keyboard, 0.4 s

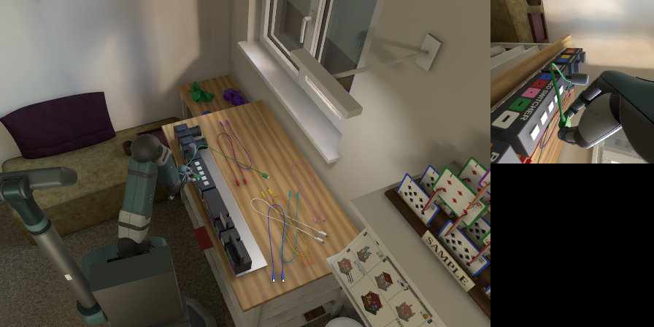R -182 1405 1151, 63 70 35, -44 -5 90, 8, tips 11 26 124, 17 54 125, 6 45 63. Base. Camera 2351, 3 75 66, 100 -4 0

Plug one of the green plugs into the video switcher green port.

> a46 f71 w3 q1 j5 x8
